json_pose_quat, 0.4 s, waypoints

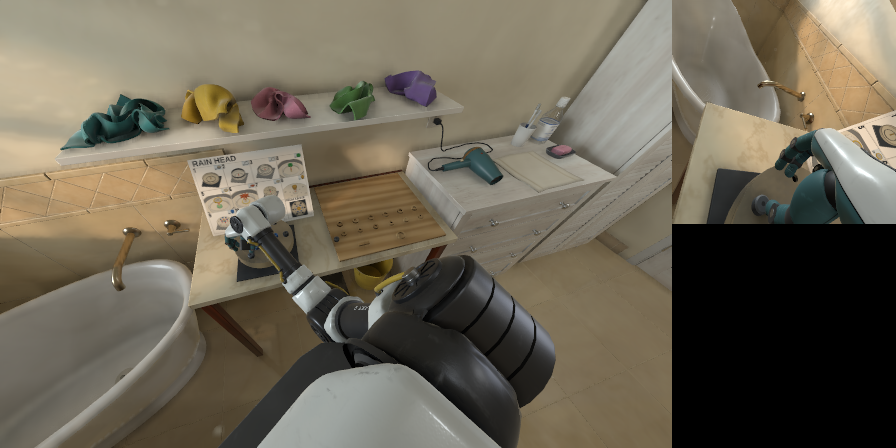R 562 -170 959, 9 5 -100, 86 50 10, 34, tips 15 22 124, 24 71 125, 6 71 125, -10 40 66, -22 39 59. Base. Head -47 48. Camera 47 -61 1558, 45 -49 -74, -73 -68 0
{"arm": {"position": [0.562, -0.170, 0.959], "rotation": [0.025, 0.498, 0.866, 0.042], "gripper": 0.034, "thumb": [0.015, 0.022, 0.124], "index": [0.024, 0.071, 0.125], "middle": [0.006, 0.071, 0.125], "ring": [-0.010, 0.040, 0.066], "little": [-0.022, 0.039, 0.059]}, "base": [0.000, 0.000, 0.000], "head": [-0.820, 0.837]}

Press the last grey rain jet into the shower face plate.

{"arm": {"position": [0.514, -0.262, 0.981], "rotation": [0.018, 0.534, 0.845, 0.031], "thumb": [0.015, 0.022, 0.125], "index": [0.024, 0.072, 0.125], "little": [-0.021, 0.039, 0.059]}}
